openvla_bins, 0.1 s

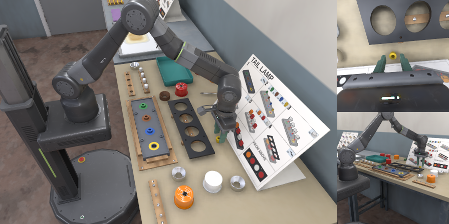R 199 91 951, 0 73 69, -25 -67 70, 40. Base. Camera 760, 0 -73 -69

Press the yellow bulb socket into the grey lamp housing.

128 130 130 128 128 128 92 128 128 128
